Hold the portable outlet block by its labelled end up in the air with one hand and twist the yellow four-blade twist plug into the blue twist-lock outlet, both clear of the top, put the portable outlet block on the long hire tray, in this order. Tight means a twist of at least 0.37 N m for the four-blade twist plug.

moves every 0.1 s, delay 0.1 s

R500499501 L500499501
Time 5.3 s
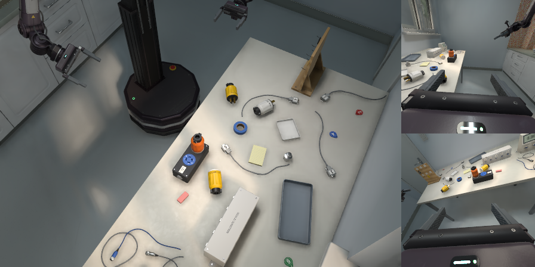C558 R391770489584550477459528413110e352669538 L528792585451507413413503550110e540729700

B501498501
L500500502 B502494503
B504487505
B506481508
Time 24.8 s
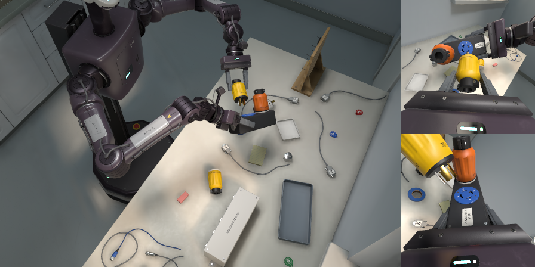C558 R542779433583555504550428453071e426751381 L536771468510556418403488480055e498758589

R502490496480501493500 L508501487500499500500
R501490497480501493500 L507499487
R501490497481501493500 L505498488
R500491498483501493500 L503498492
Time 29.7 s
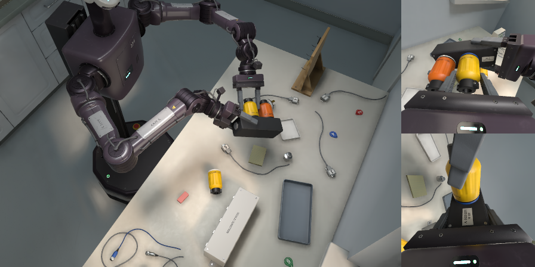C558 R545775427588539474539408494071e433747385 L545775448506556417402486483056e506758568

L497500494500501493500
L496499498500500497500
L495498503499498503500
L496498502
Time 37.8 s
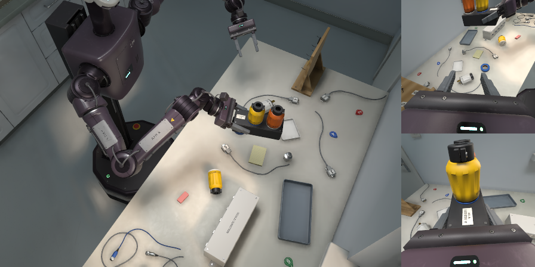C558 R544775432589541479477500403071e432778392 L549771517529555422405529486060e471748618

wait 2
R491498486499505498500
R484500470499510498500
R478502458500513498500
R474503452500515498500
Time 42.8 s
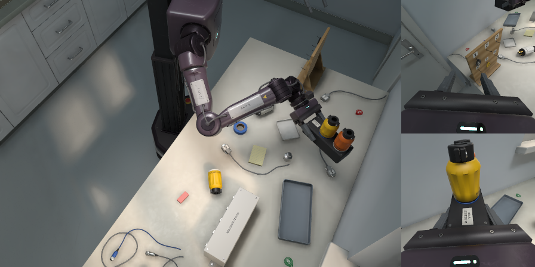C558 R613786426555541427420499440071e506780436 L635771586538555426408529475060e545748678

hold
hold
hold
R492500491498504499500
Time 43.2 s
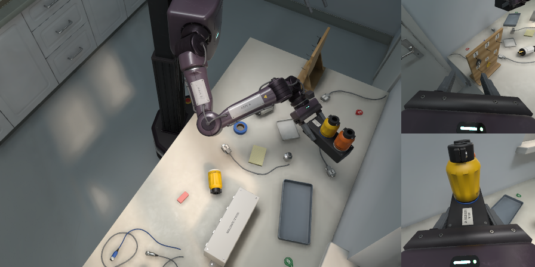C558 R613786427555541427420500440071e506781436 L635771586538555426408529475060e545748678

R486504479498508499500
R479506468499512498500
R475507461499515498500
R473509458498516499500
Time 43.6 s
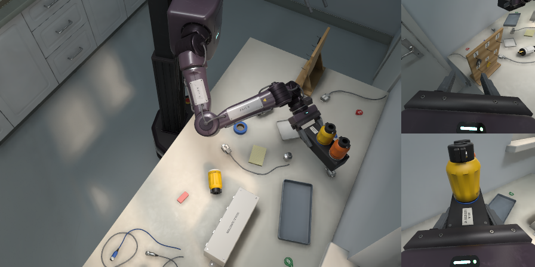C558 R609789418546541421414500449071e503780434 L635771586538555426408529475060e545748678

R474510458498517499500
R475513458498518499500
R478516459498518499500
R481519460498518499500
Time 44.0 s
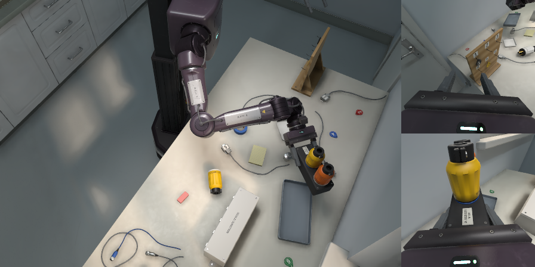C558 R598796398524541412403500474071e500778433 L635771586538555426408529475060e545748678

R486524462498519499500
R492528467498519500500
R497529471498518500500
R499524478498515500500
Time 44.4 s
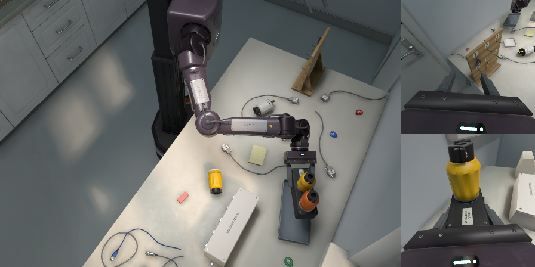C558 R592808380497541409400501503071e506776434 L634771586538555426408529475060e545748678

R500516486497511499500
R500506495
R500498501498501500500
hold
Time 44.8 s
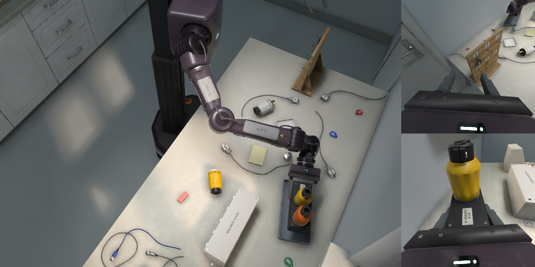C558 R592818372482541411402502521071e516776437 L635771586538555426408529475060e545748678

R499496502498500501500
hold
R500497502498500501500
R499496503
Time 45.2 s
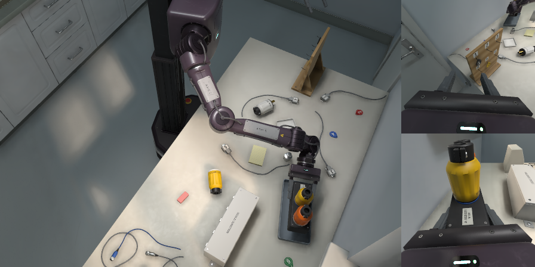C558 R592818372481541411402501521071e517776437 L635771586538555426408529475060e545748678

R498497503
R498503503
R498510502498500501500
R498516502
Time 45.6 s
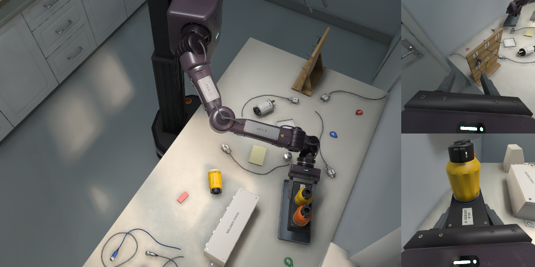C558 R592819372481541411402501521071e517776437 L635771586538555426408529475060e545748678

R497519502
R497519503
R498516503
R499512503
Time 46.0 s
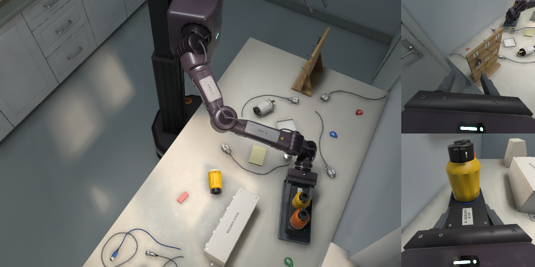C558 R592828372481541411402500521071e519778439 L635771586538555426408529475060e545748678

R499508502
R499505502
R498503502
R498502502498499501500
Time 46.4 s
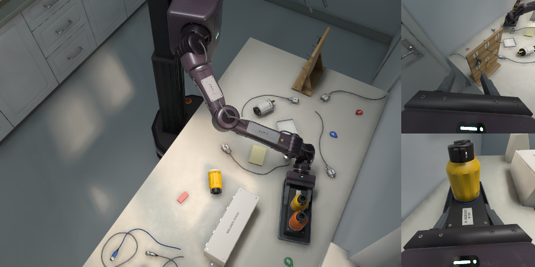C558 R592834373481541411402500521071e521779441 L635771586538555426408529475060e545748678

hold
hold
hold
R498504501500499501510
R498504501500499501509
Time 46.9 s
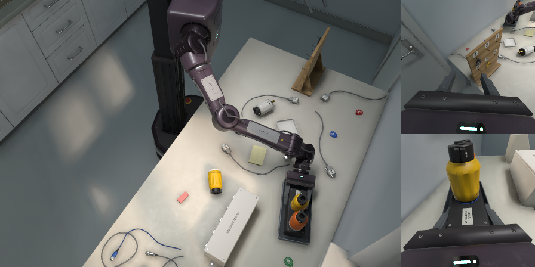C558 R592834373481541411402500521071e521779441 L635771586538555426408529475060e545748678

hold
hold
hold
hold
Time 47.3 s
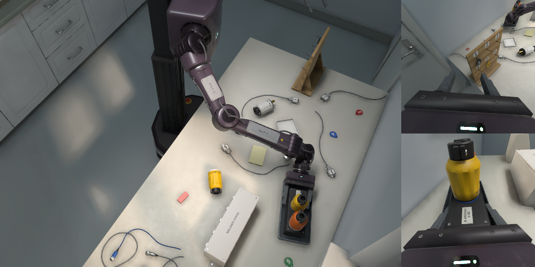C558 R592835373481541411402500520080e521779441 L635771586538555426408529475060e545748678

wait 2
R499499501499500500500
R499493503
R500485505500500500500
R500477508
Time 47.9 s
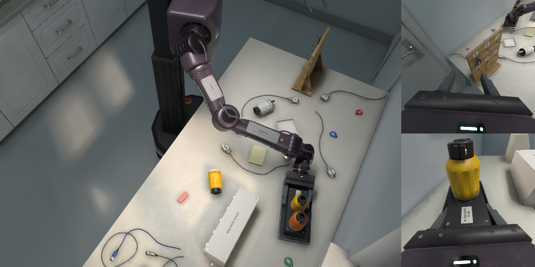C558 R592834373481540410402500520080e521779441 L635771586538555426408529475060e545748678

R501471512502500500500
R502464517505500499500
R503460521507500498500
R504459522508501498500
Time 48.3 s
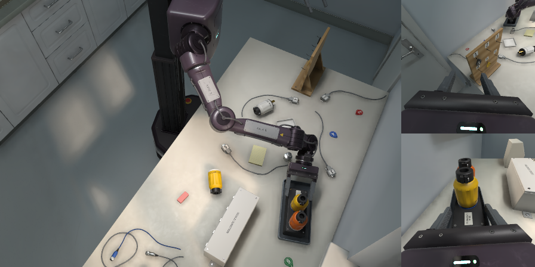C558 R593821378482544412402500520080e517779439 L635771586538555426408529475060e545748678

R504461522509501498500
R503467519508500498500
R501476514506500499500
R500487508
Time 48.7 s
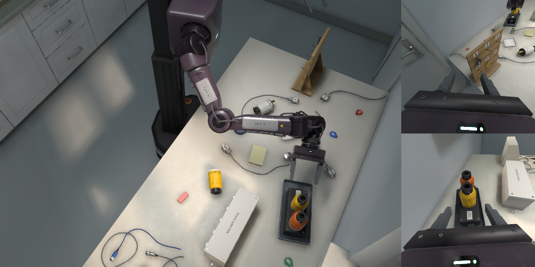C558 R595805387483555418402500520080e518784442 L635771586538555426408529475060e545748678

hold
hold
R498499499
hold
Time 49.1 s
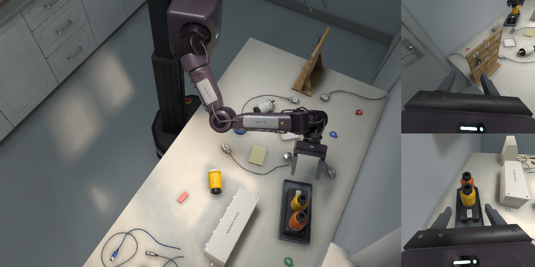C558 R595802389483557420402500520080e519785443 L635771586538555426408529475060e545748678

hold
hold
hold
hold
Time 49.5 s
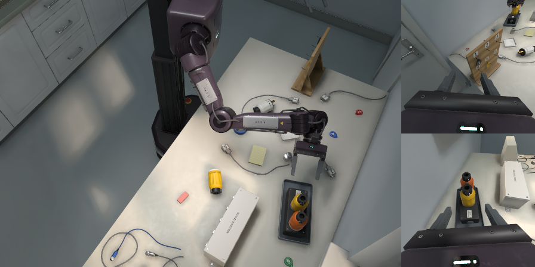C558 R595802389483557420402500520080e519784443 L635771586538555426408529475060e545748678

hold
hold
hold
hold
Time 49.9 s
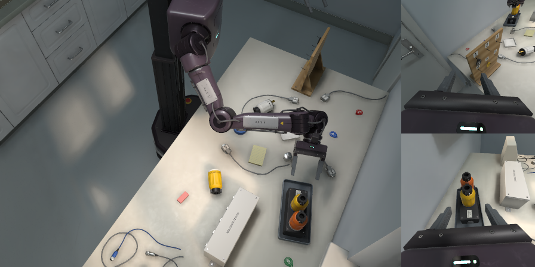C558 R595802389483557420402500520080e519784443 L635771586538555426408529475060e545748678

done
